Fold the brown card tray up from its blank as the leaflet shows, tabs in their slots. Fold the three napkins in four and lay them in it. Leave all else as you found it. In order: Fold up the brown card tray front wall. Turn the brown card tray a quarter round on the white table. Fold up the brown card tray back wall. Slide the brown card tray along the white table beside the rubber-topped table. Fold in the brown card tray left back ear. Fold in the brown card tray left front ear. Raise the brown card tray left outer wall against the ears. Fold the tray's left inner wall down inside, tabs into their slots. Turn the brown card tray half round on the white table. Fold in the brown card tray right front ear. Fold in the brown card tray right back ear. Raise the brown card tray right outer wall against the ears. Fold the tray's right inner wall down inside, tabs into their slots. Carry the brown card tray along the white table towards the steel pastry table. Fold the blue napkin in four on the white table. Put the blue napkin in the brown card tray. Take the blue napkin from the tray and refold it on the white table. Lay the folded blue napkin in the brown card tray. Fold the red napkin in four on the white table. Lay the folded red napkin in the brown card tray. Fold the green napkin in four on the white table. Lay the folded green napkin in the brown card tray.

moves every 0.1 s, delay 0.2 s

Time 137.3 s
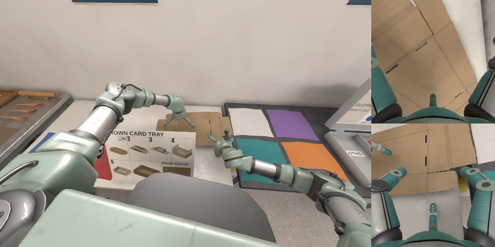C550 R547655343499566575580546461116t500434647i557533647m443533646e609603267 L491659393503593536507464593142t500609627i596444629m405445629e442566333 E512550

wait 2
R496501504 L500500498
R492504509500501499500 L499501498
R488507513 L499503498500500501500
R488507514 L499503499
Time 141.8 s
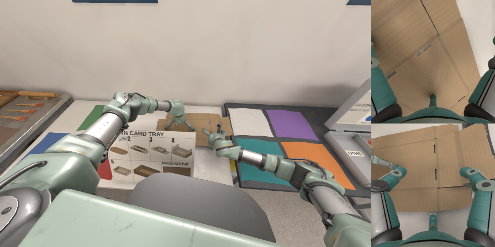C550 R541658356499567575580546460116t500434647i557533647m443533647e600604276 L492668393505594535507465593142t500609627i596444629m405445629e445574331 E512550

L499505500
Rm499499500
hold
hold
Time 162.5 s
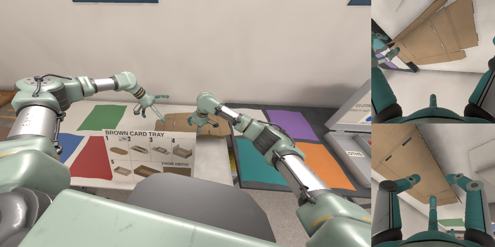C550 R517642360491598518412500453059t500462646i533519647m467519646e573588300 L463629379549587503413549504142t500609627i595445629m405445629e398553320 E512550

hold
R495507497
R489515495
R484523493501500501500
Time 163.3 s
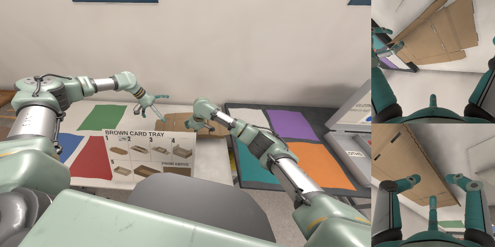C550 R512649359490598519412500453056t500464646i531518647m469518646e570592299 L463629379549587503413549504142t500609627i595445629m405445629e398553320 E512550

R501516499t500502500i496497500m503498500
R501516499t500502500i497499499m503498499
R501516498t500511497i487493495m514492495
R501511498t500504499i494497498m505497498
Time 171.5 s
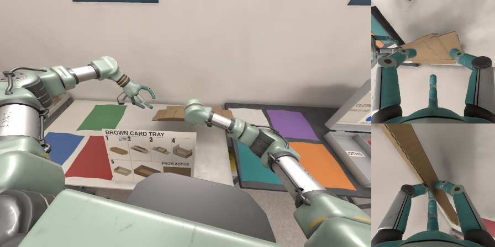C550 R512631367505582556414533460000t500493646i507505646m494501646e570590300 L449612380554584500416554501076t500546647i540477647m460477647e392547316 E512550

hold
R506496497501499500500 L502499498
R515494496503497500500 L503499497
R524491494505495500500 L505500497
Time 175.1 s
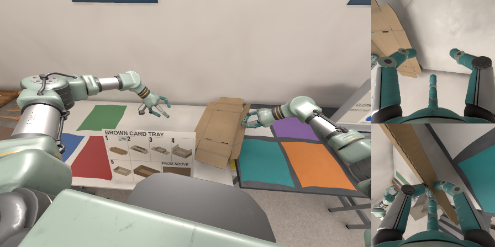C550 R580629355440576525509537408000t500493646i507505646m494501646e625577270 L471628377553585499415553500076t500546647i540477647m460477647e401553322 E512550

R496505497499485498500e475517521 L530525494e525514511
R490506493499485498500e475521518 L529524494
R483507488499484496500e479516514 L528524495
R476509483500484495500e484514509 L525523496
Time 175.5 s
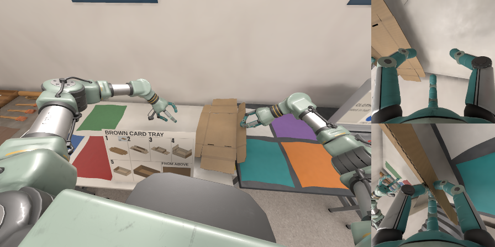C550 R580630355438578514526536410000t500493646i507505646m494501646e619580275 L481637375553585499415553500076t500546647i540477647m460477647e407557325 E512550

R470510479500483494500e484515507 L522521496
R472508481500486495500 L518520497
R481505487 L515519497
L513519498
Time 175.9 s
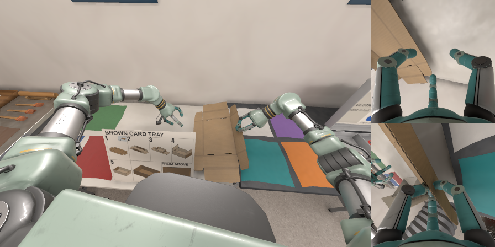C550 R574634351441581503541534416000t500493646i507505646m494501646e614585277 L489644374553585499415553500076t500546647i540477647m460477647e414562328 E512550

L513519497
L510515498
L506509498
hold
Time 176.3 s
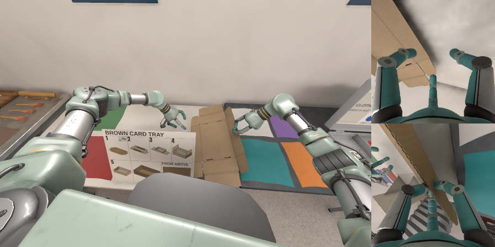C550 R569636348443582499549532419000t500493646i507505646m494501646e612587278 L494652374553585499415553500076t500546647i540477647m460477647e419567328 E512550

hold
L500498498
hold
hold
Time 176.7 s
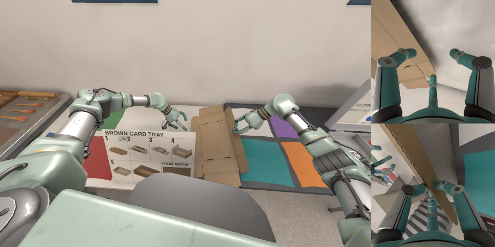C550 R569636348443582499549532419000t500493646i507505646m494501646e612587278 L495653374553585499415553500076t500546647i540477647m460477647e421569328 E512550

hold
L499498499
L498498499
hold
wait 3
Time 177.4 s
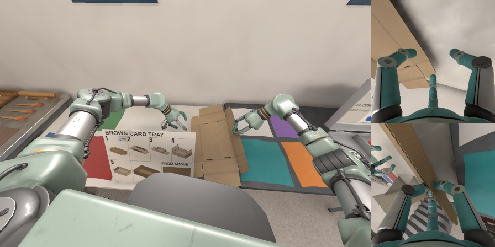C550 R569636348443582499548532419000t500493646i507505646m494501646e612587278 L495653374553585499415553500076t500546647i540477647m460477647e421569328 E512550

R499503499500500502500 L503502499500500499500
R499507500500500504500e490509505 L507505500501500497500
R498510500499500506500e484516505 L511508500501501496500
R498511500499500506500e479521505 L512509501501501495500
R498510500499500506500e475523506 L512509500500501495500
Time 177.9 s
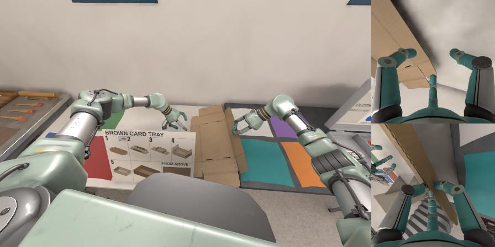C550 R569636348442581499548533419000t500493646i507505646m494501646e611588278 L496654374554584499416554501076t500546647i540477647m460477647e421570328 E512550

R498511500500500506500e473524507 L512509501500500495500
R499511500500500506500e471522507 L512509500500500496500
R498512499500500506500e470521508 L513508500500501496500
R499511500499500506500e468516511 L514507500
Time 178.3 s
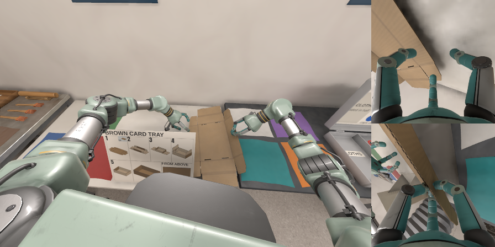C550 R568641349436576498545536418000t500493646i507505646m494501646e605595278 L500658375559581499419559501076t500546647i540477647m460477647e424575328 E512550

R498511499499500506500e468513512 L516507499
R498508498e475508511 L517506498
L517505499
R499500498500500501500 L516503498
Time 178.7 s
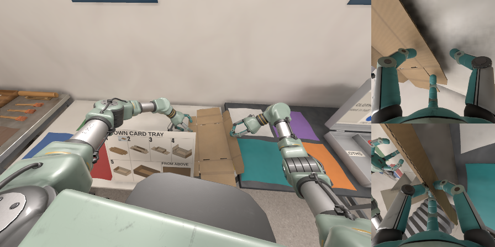C550 R568645349430572497543538418000t500493646i507505646m494501646e596602280 L505661375561579498421561502076t500546647i540477647m460477647e429580327 E512550

L514502498
L513501497
L512500498
L512499498
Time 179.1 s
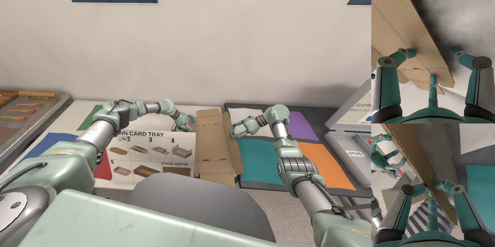C550 R568646349429571497542539418000t500493646i507505646m494501646e592604281 L510662375561579498421561502076t500546647i540477647m460477647e434582328 E512550

L511498498
L507498498
hold
hold
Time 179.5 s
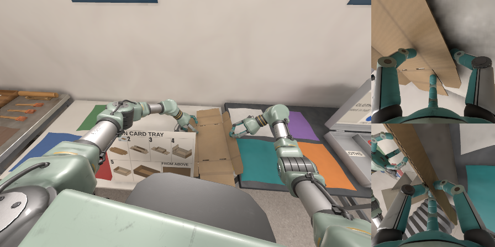C550 R568646349429571497542539418000t500493646i507505646m494501646e592604281 L514663375561579498421561502076t500546647i540477647m460477647e437582328 E512550

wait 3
R499498498
hold
hold
R498500498500500495500
R496502498499500490500
R495504498499500485500
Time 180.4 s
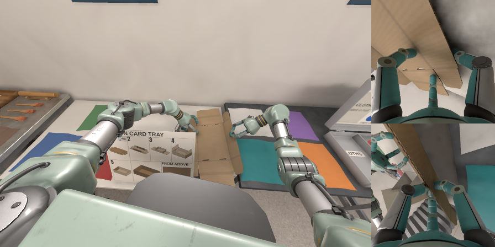C550 R568646349430571497542539418000t500493646i507505646m494501646e592604281 L515663375561579498421561502076t500546647i540477647m460477647e438582328 E512550

R495505498499500484500
R495506499499500484500 Lt500499499
R496506499499500484500
R495507499499500484500
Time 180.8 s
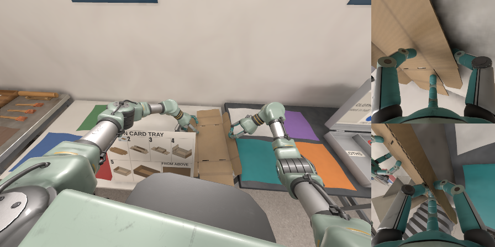C550 R567648349440580496547532418000t500493646i507505646m494501646e592605281 L515663375561579498421561502076t500546647i540477647m460477647e438582328 E512550

R496508499499500484500
R495509498499500484500
R495510498499499484500
R495510498500499483500
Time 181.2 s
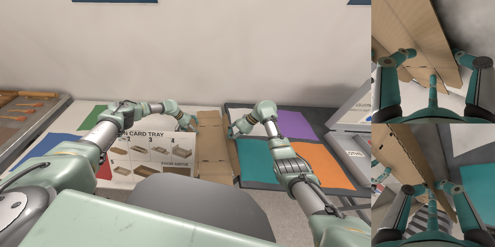C550 R566651349457590495552520417000t500493645i507505646m494501646e590606281 L515663375561579498421561502076t500546646i540477647m460477647e438582328 E512550

R495510499500499484500 Lt500499501
R496510499500500486500
R496510499500500488500
R496510499500500490500 L500498499
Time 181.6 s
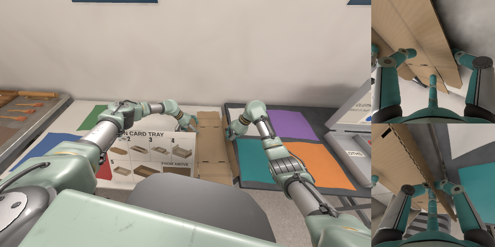C550 R565655349475597494556510418000t500493645i507505646m494501646e587607282 L515663375561579498421561502076t500546646i540477647m460477647e438582328 E512550

R496510499500500491500
R496510498499500491500
R497509498500500491500
R497505498500500493500
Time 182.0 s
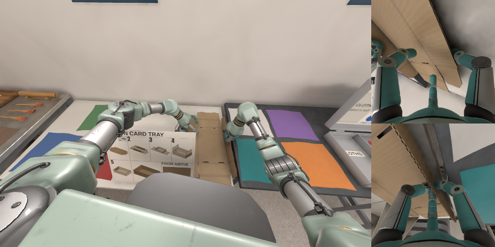C550 R564659349486599494557503418000t500493645i507505646m494501646e584607283 L515663375561579498421561502076t500546647i540477647m460477647e438583328 E512550

Lt500500499
hold
hold
hold
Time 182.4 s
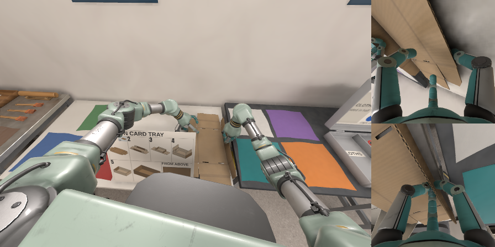C550 R564661349493600493556498417000t500493645i507505647m494501646e582608283 L515663375561579498421561502076t500546646i540477647m460477647e439583328 E512550

hold
R500499498 Lt500500501
R501500498
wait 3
R500499498t500514492i483487487m518491487
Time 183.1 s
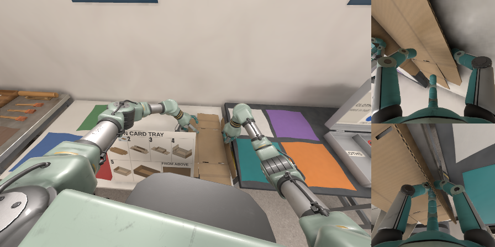C550 R564662349493600494557499418000t500493645i507505646m494501646e582608283 L515663375561579498421561502076t500546647i540477647m460477647e439583328 E512550

Rt500501500i499500500m501500500
Rt500499500i501501500m499501500
R499499498t500498500i502501500m498501500
Rt500497499i502501499m497501499
Rt500493500i507503500m493505500 Lt500499499
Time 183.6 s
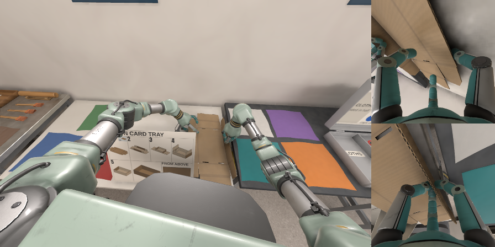C550 R564662349493600494556498417002t500491646i509506647m493502646e582608283 L515663375561579498421561502076t500546647i540477647m460477647e439583328 E512550

Rt500493500i507503499m493506500
Ri508503500
R502498499i508504501m497503501
Ri509504502
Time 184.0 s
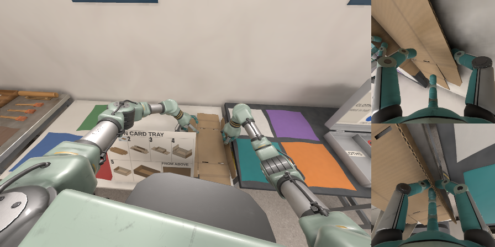C550 R563662349493600493557498418012t500485646i511507646m487505646e581608283 L515663375561579498421561502076t500546646i540477647m460477647e439583328 E512550

R503493499t500497500i511505502m498502500
R503485499i512505503m498502500
R503477499i513505503
R499474497i506503502
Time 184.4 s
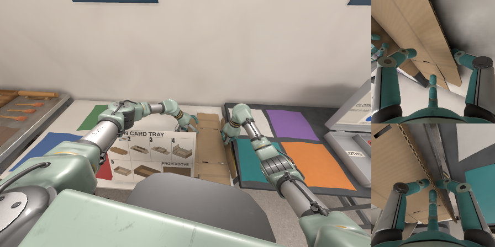C550 R563661349493600493557498418019t500482646i514508645m484509646e581608283 L515663375561579498421561502076t500546646i540477647m460477647e439583328 E512550

R493476494501501500500t500491500i506504500m492505500
R486481490502503498500t500484500i508506499m486508500 Lt500500501
R480487487504506496500e496507495 L499498498
R475492484505507494500
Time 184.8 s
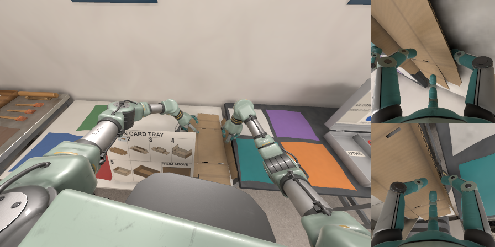C550 R562654348493600494556499417035t500476646i525514647m480512647e583606284 L515663375561579498421561502076t500546646i540477647m460477647e438583328 E512550

R473498482504506495500i502501500
R472503480503504496500
R474508480
R476511481
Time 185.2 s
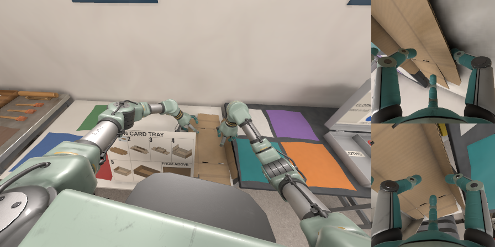C550 R555652344499600499550500414055t500464646i531518646m469518647e583609281 L515663375561579498421561502076t500546647i540477647m460477647e439583328 E512550

R481514484
R485516487
R491518491
R495518494e488511493
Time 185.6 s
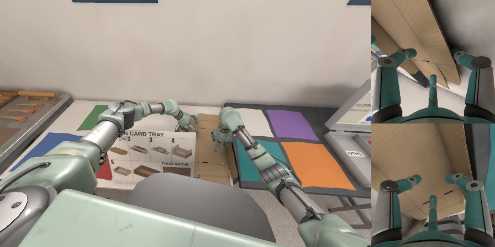C550 R547656338501600500549500413056t500464646i532518646m469518647e580613279 L515663375561579498421561502076t500546647i540477647m460477647e439583328 E512550

R498519496
R498519497
R498516497
R499509498
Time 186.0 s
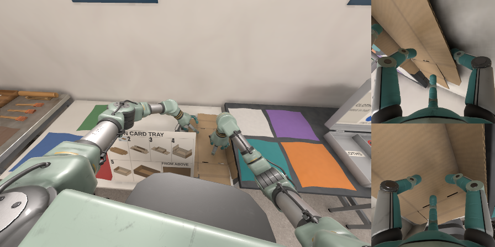C550 R545663337500600500549500413056t500464646i532518646m469518647e577617276 L515663375561579498421561502076t500546647i540477647m460477647e439583328 E512550

hold
hold
hold
R501499498
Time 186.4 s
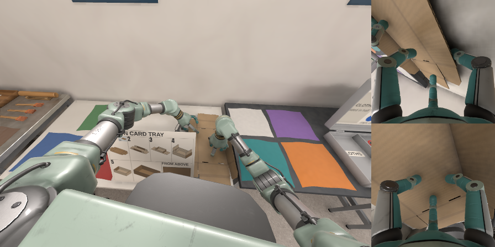C550 R545666337500600500549500413056t500464646i532518646m469518647e576619274 L515663375561579498421561502076t500546647i540477647m460477647e439583328 E512550

R501502498
R500504498
R500507499
R500507499
R500509499t500499501
R500510498 Lt500500499
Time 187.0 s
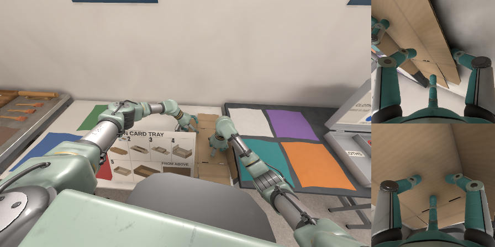C550 R545668337500600500549500413055t500465646i532518646m469518646e576619274 L515663375561579498421561502076t500546647i540477647m460477647e439583328 E512550

R500511498
R500511497 Lt500499499
R500512497t500498501
R500513497i499500501m500499501
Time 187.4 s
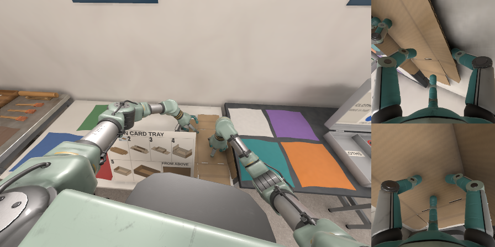C550 R545669337500600500549500413055t500465646i532518646m469518646e576619274 L515663375561579499421561502077t500547647i540477647m460477647e439583328 E512550

R501513497499500500500t500497501m500499502 Lt500497500
R501514497t500496501m500498502 Lt500496500
Ri499499501
Rt500495501i499498502
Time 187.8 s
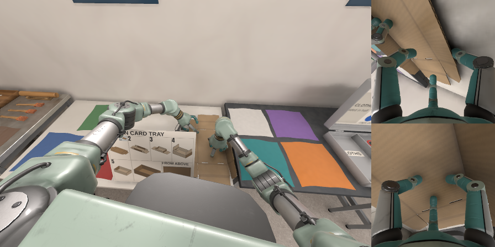C550 R545670338500600501549501413056t500466646i531519646m468519645e576619275 L515663376561579499421561502077t500548646i540477647m460477647e439583329 E512550

Rm501497502 Lt500495500
Rt500494501
Rt500494502i500497502
Rm501497503 Lt500495499
Rm502496503 Lt500495499
Lt500494499
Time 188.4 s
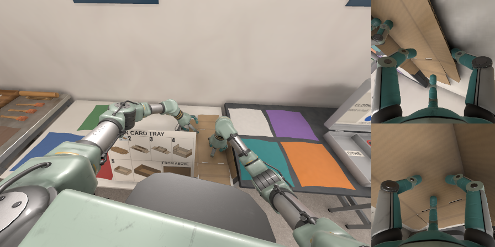C550 R545669339500600500550500413056t500465646i531519646m468519646e576619276 L515663376561579499421561502077t500547647i540477647m460477647e440583329 E512550

R500515496t500494501
hold
Ri501497502 L503497500t500494499
L507495501500499499500
R500514496t500496501i501496501m502495501 L510492501t500493499
Ri501496501 L512490501
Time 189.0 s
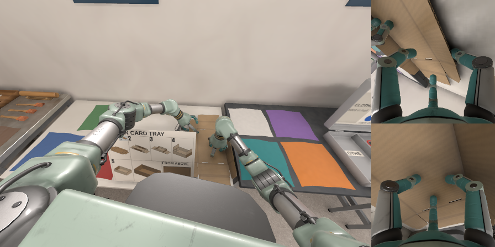C550 R545669339500600499550499413057t500463647i531519647m468519647e576619276 L515663376561579498421561502077t500547647i540477647m460477647e440583329 E512550

Rt500498501 L513488500
L513487499t500491499
Rt500499500 L513487498t500490499e505489505
Ri501495501 L512487498
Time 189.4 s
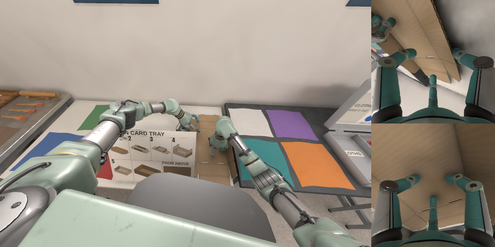C550 R546669339500600500549499413058t500462647i531519647m469519647e576619276 L517661377562579499421562502078t500549646i540477647m460477647e441582329 E512550

Rt500500499 L512487498t500490499
Rt500501500m502495501 L513487498
Ri501495501m502495501 L514488498
Rt500503499i496495499m505496499 L515489499t500490500
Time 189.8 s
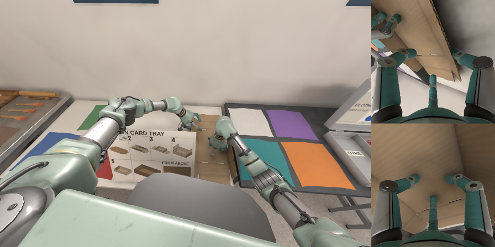C550 R546669339501600500549499413058t500461647i531519647m469518647e576619276 L520657376562579499421562502077t500547646i540477647m460477647e441579331 E512550

Rt500508498i490493497m510493497 L515490499
Rt500512497i485491495m514491495 L516491498t500491499
Rt500514496i482489494m518489494 L516492498
Rt500510498i491494497m509494497 L516492498
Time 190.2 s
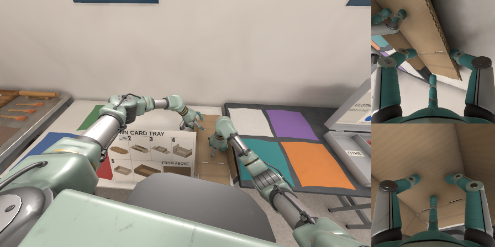C550 R546669339501600500549500413055t500463646i530518646m470518646e576619276 L523654376562579499421562502075t500545647i540477647m460477647e443577332 E512550

R501512492t500502501i501500501m499500501 L516492498
R501512492t500496504i508504504m492504504 L516492497t500494499
R501514492t500494504i510505504m490506504 L517494497
R501515493t500493504i511506504m489506504 L516497498
